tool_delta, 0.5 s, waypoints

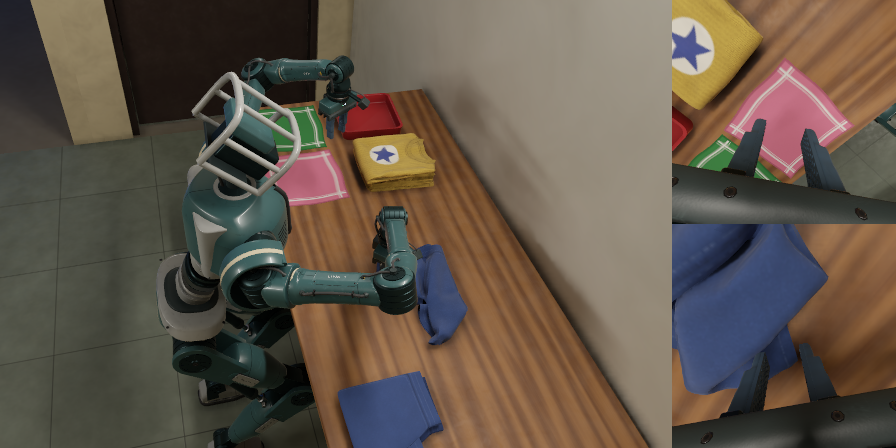R 207 1335 1159, 4 100 6, -50 7 -87, 33. L 57 1153 1533, 0 100 1, -71 0 -71, 38. Base. Camera 1384, 3 71 70, 100 -5 0

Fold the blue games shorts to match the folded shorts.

R498500527500500500500
